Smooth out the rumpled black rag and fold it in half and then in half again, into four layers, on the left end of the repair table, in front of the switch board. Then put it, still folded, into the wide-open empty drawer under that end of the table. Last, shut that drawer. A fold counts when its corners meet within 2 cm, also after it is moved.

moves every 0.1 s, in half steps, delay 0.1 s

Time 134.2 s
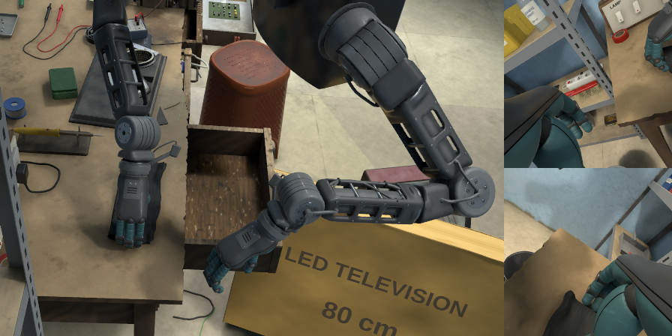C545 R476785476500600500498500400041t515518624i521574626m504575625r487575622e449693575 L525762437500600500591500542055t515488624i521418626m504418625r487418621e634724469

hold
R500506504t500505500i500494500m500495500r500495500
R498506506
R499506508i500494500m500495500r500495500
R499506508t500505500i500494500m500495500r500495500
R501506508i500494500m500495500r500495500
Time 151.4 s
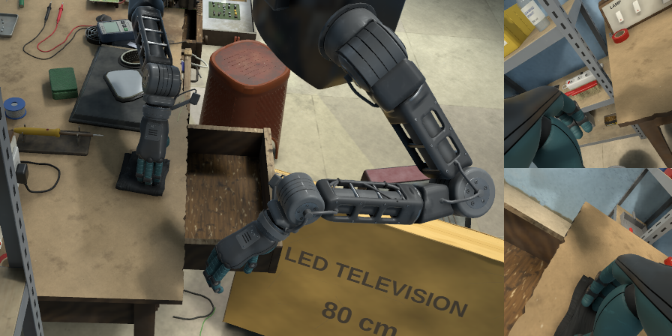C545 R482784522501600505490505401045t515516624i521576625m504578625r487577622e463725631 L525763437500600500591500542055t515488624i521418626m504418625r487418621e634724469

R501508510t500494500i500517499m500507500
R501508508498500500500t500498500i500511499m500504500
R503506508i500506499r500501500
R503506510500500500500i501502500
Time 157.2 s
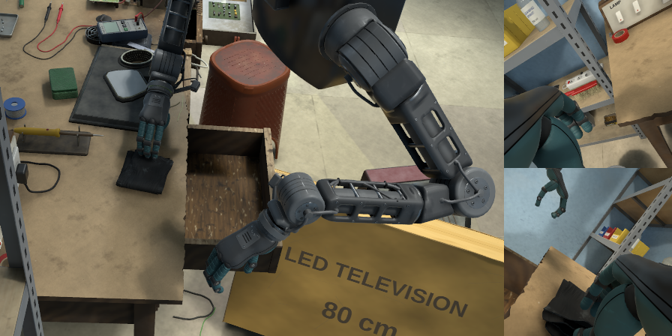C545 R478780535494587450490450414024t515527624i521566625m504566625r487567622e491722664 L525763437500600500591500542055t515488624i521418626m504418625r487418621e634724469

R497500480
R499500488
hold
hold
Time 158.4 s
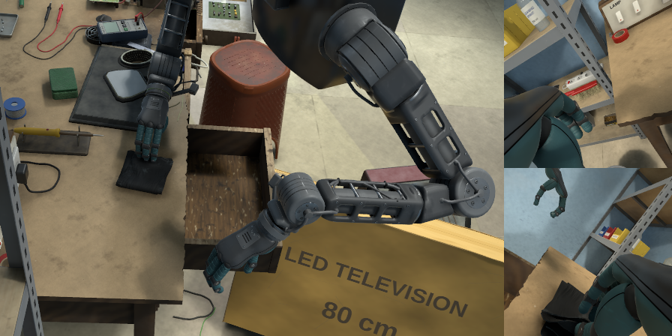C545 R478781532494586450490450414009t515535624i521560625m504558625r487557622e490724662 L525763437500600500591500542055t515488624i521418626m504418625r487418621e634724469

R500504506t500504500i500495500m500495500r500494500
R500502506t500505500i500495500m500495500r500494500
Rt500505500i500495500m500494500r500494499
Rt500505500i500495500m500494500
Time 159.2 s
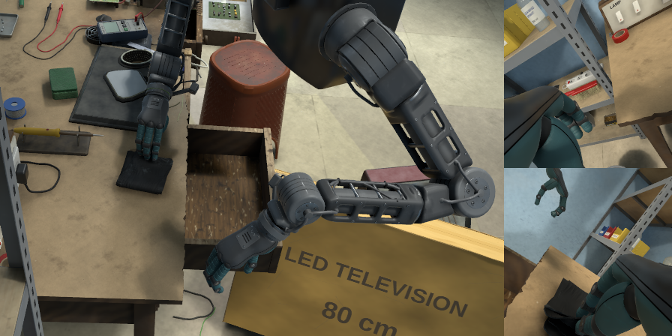C545 R478781533494586450490450414000t515538626i522552626m504550627r487547621e490723663 L525763437500600500591500542055t515488624i521418626m504418625r487418621e634724469

R480500503500486500500t502523491i498488495m501492495
R480502505500486500500
R488502505
Rt502521492
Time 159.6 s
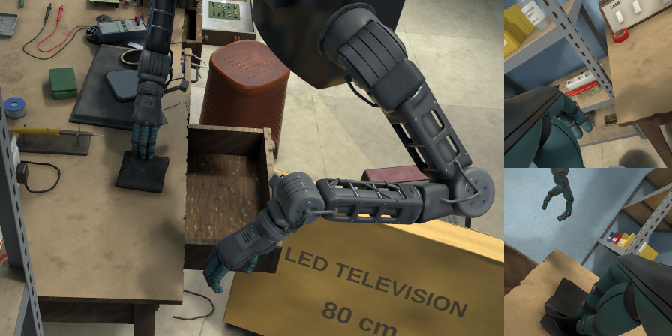C545 R475781534499586450499450414000t515540625i521551626m504550626r487547621e479716661 L525763437500600500591500542055t515488624i521418626m504418625r487418621e634724469

hold
hold
hold
R500488498502500500500
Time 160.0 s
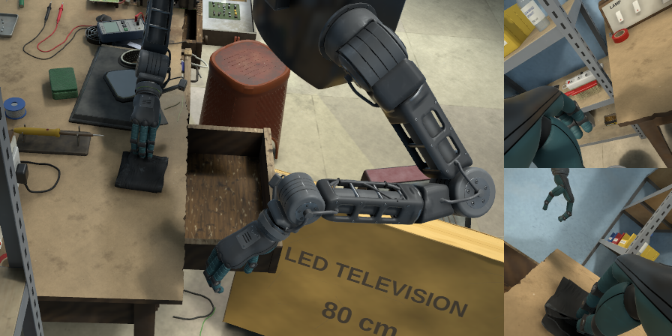C545 R475781534499586450499450414000t515540625i521551626m504550626r487547621e477715661 L525763437500600500591500542055t515488624i521418626m504418625r487418621e634724469

R502476496504500500500
R498470494506498500500
R496472494504494500500
R492480495502488500500
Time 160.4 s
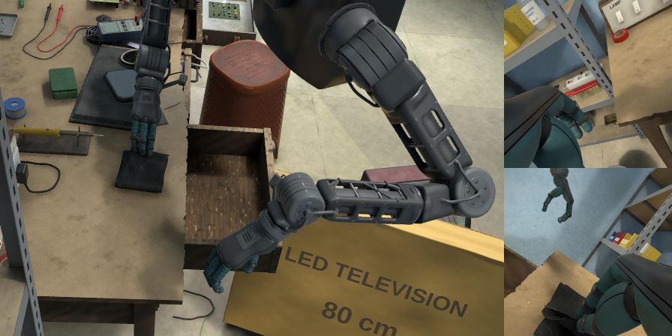C545 R475777534500588452499452412000t515541625i521551626m504549626r487547621e475713661 L525763437500600500591500542055t515488624i521418626m504418625r487418621e634724469

R486494499500486500500
R481510507498490500500
R489522511492496501500
R499530510488498499500
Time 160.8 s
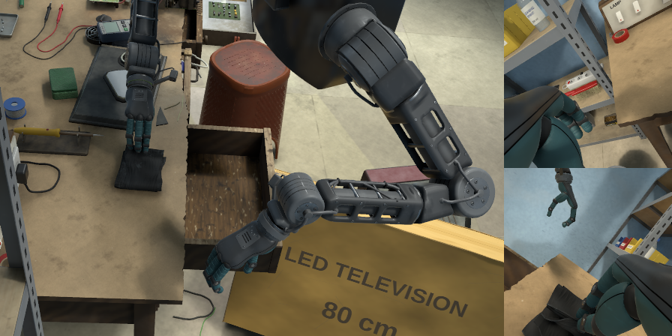C545 R472777534503588452506452413000t515541625i521551626m504549626r487547621e466705658 L525762437500600500591500542055t515488624i521418626m504418625r487418621e634724469

R503532508488500499500
R498522504492500499500
hold
hold
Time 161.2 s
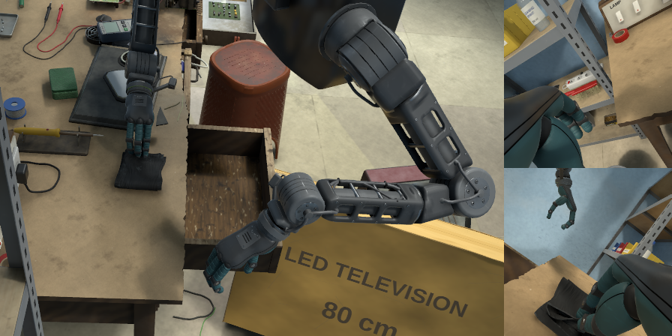C545 R472782535504584446506445416000t515541625i521551626m504549626r487547621e467707657 L525762437500600500591500542055t515488624i521418626m504418625r487418621e634724469

hold
hold
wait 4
Rt502513495i500494498m500497498r500504501
Rt501499498i500508500m500508499r500511501
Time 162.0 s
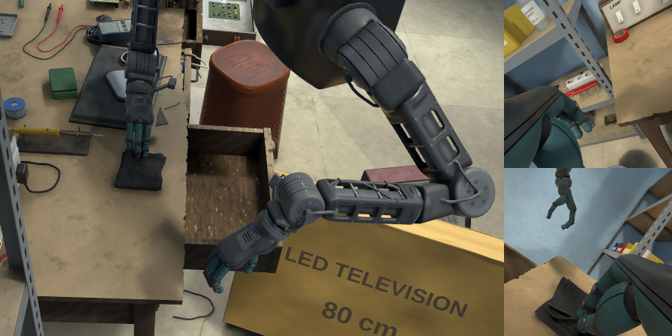C545 R472782535504584446506445416000t514541625i521551626m504550626r487547621e467707657 L525763437500600500591500542055t515488624i521418626m504418625r487418621e634724469

Rt501486500i500514501m500516500r500522502
Rt501483500i500517500m500514500r500516500
Rt500484501i500513499m500513500
Rt500493500i500506499m500506499r500504499
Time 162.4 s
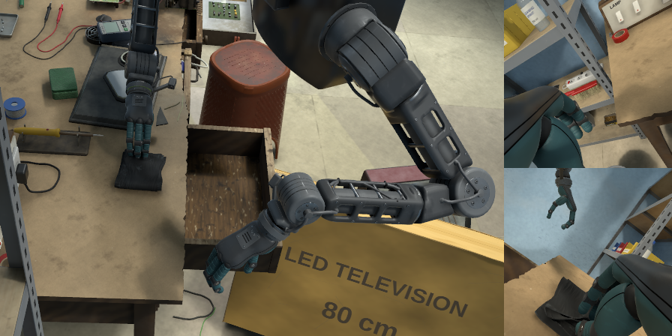C545 R472782535504584446506446416016t515532624i521563626m504563626r487565623e467707657 L525763437500600500591500542055t515488624i521418626m504418625r487418621e634724469

Rm500503500
hold
Ri500499500
hold
R500498500
hold
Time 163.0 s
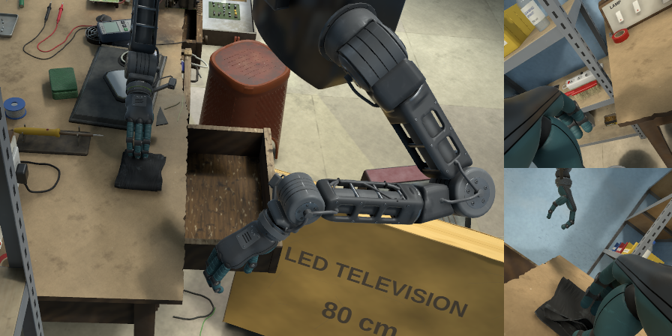C545 R472782535504584446506446416028t515525624i521568625m504568626r487569622e467707657 L525763437500600500591500542055t515488624i521418626m504418625r487418621e634724469

hold
R500498502
R499490510504500502500
R498480520508500501500
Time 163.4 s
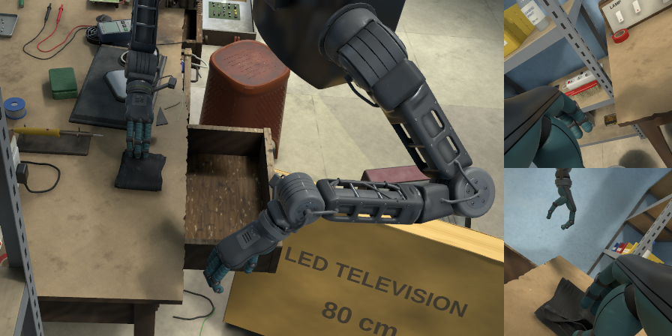C545 R472781535504584446506446416028t515525624i521568625m504568626r487569622e467707657 L525763437500600500591500542055t515488624i521418626m504418625r487418621e634724469

R497472518518504501500
R501468508524506500500
R506466494530508502500
R505466484532508502500
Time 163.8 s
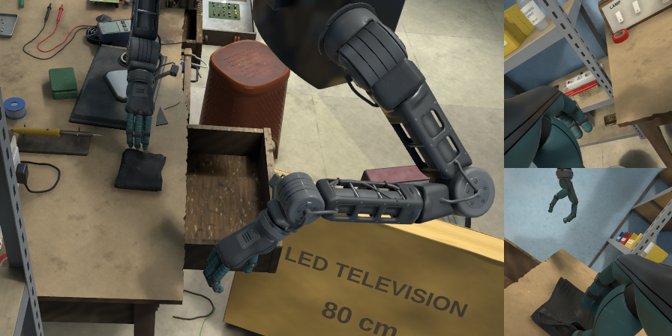C545 R472776539502590457504457410028t515525624i521568625m504568626r487569622e467702661 L525763437500600500591500542055t515488624i521418626m504418625r487418621e634724469

R508472473532506502500
R509480465530506500500
R509486465526504500500
R508490473522504500500
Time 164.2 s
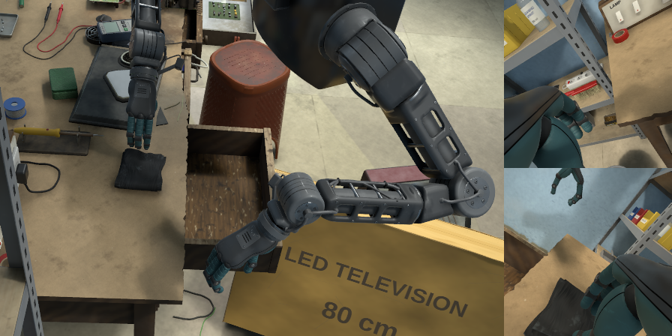C545 R473771534500598478499478402028t515525624i521568625m504568626r487569622e464704656 L525763437500600500591500542055t515488624i521418626m504418625r487418621e634724469

R505494486
hold
hold
hold
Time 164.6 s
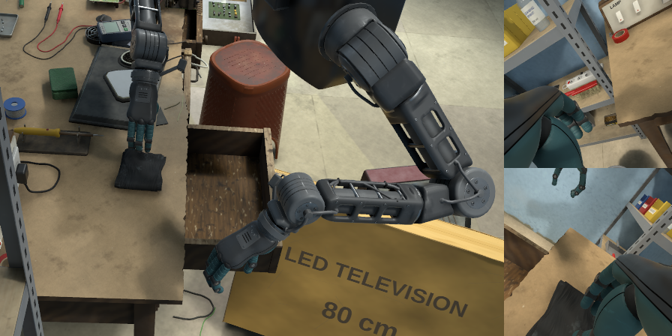C545 R474770532500599486498486401028t515525624i521568625m504568626r487569622e461707650 L525763437500600500591500542055t515488624i521418626m504418625r487418621e634724469

R487494511502506500500 L488502523500504500500t500495500i500503500m500503501r500504500
R472488526504514498500 L474504550500508500500t500493500i500505500m500504501r500505500
R455478543506524498500 L458506579500512500500i500505500m500505500r500505500
R446474552506530498500 L451508594500514500500i500505500m500505500r500504500
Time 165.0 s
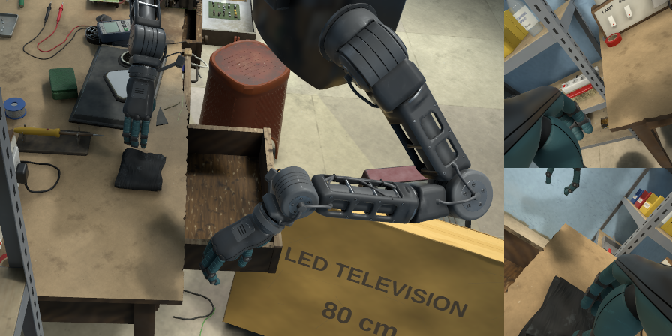C545 R471769535500599487492487401028t515525624i521568625m504568626r487569622e462706652 L522763443500600499592500538047t515483625i521421626m504421626r487422621e633725469

R440470557506532498500 L447508600500516500500t501497500i500502500m500502500r500503500
R438472557506534498500 L447508600500516500500t501492498i500505499m500503499
R436470557506534498500 L445508600500516500500t500497500i500503500m500501500
R436470557506534498500 L445510602502516500500t500502500i500501500
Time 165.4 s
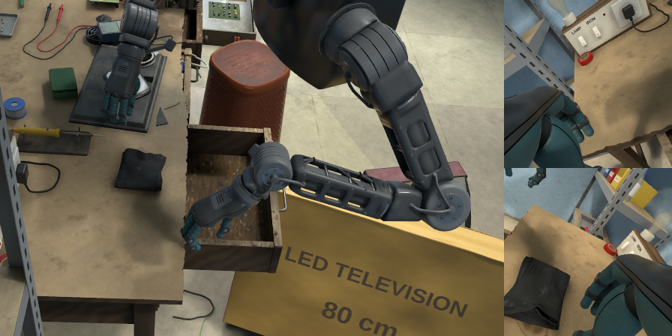C545 R459763546499600492469492405028t515525624i521568625m504568626r487569622e465697661 L511765463500600499596500528036t515477624i521426625m504425625r487425621e625732468

R436468559506534500500 L445510602502516500500
R438470557506534500500 L445508602502516500500
R438472557508532497500 L447508602500516500500t500501500
R440472555506530498500 L447510600500516500500
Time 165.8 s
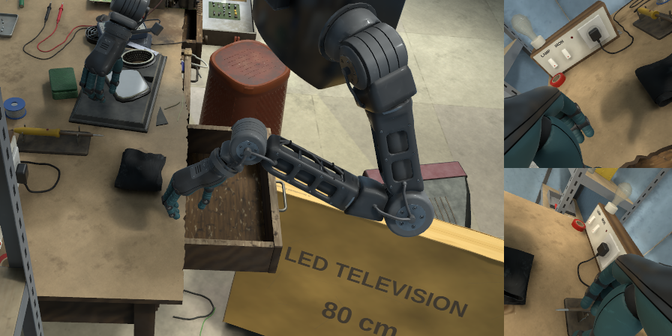C545 R446757558499600496448496415028t515525624i521568625m504568626r487569622e469687668 L500766484500600500599500517040t515481624i521426625m504425625r487425621e612742471

R449476546506526498500 L445510600500516502500
R462482535504522498500 L445508602502516500500
R479490518 L447508602502516500500
L447508596500516500500
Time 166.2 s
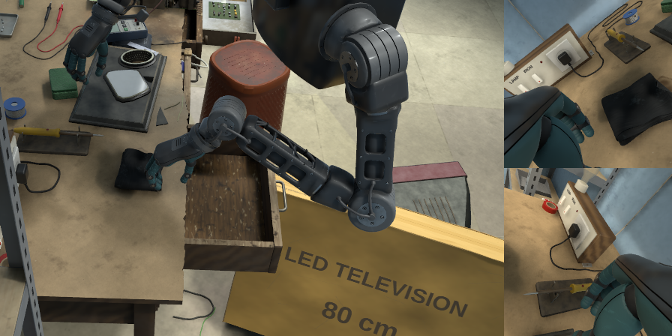C545 R437752567500600500434500425028t515525624i521568625m504568626r487569622e471681672 L489768505500600500600500506040t515481624i521426625m504425625r487425621e597749479

L456508584500514500500
L465506565502510500500e453508520
L481504536e472502502
L493500513500502502500
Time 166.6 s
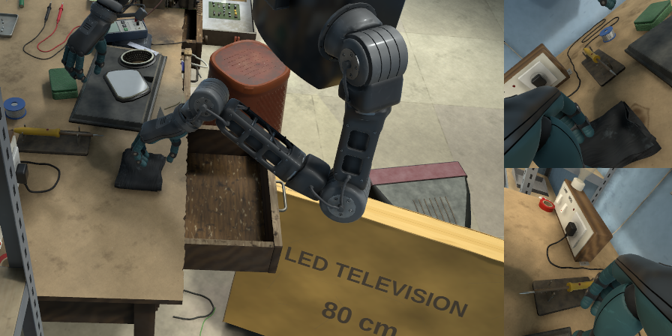C545 R436752567500600500433500425028t515525624i521568625m504568626r487569622e472681672 L481770521501600500600499497040t515481624i521426625m504425625r487425621e584752487

hold
L502500500
hold
hold
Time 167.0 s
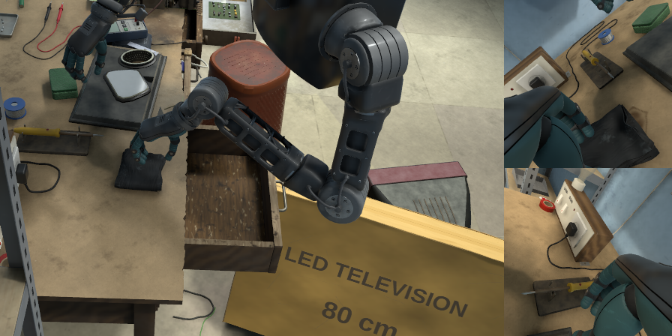C545 R436752567500600500434500425028t515525624i521568625m504568626r487569622e472681672 L480770522500600500600500497040t515481624i521426625m504425625r487425621e583752486

L486510507e483500489
L473520516e467498482
L458534525e453498485
L454542533e449496486
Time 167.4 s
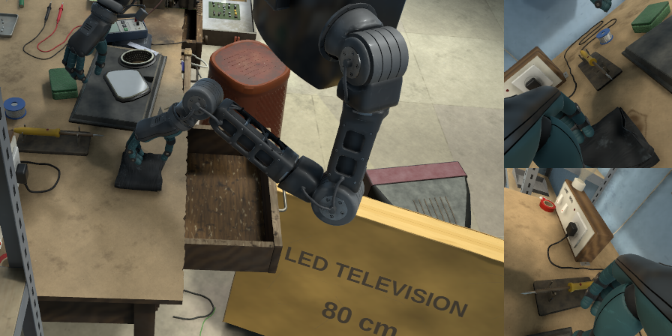C545 R436752567500600500434500425028t515525624i521568625m504568626r487569622e472681672 L477772524500600499600500497040t515481624i521426625m504425625r487425621e580752484

L468546534e464496495
L486542527
L499536518
L503528514
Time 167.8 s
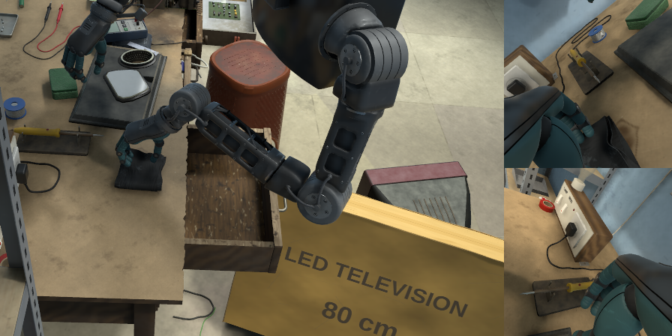C545 R436752567500600500434500425028t515525624i521568625m504568626r487569622e472681672 L471781530500600499600500497040t515481624i521426625m504425625r487425621e573751484

L500522506
L498518502
L500512500
hold
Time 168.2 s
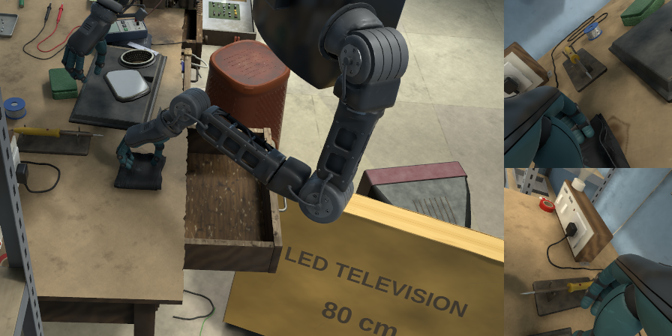C545 R436752567500600500434500425028t515525624i521568625m504568626r487569622e472681672 L471784531499600500600501497040t515482624i521427625m504426625r487425621e574752485

hold
Lt500495500i500505500m500505500r500505500
L502510500
Lm500505500r500505500
Lt501495500i500505500m500505500r500505500
Li500505500m500505500r500505500
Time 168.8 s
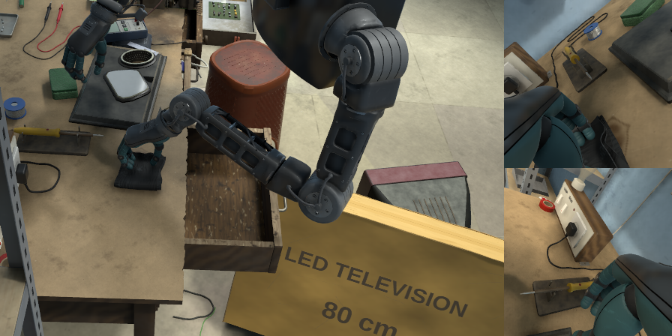C545 R436752567500600500434500425028t515525624i521568625m504568626r487569622e472681672 L471784531499600500600501497035t514481624i521430625m504430625r487430621e574752485

Lt501499500i500505500m500505500r500505500
Li500506500m500505500r500505500
Li500506500m500505500r500505500
Li500506500m500505500r500505500
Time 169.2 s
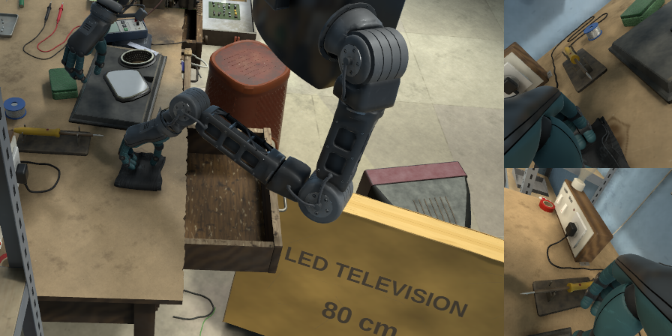C545 R436752567500600500434500425028t515525624i521568625m504568626r487569622e472681672 L471784531499600500600501497031t514481624i521435626m504435625r487436622e574752485

Li500506500m500505500r500505500
Li500507500m500505500r500505500
L504510500500500498500i500507500m500506500r500505500
Li500507499m500506500r500505500
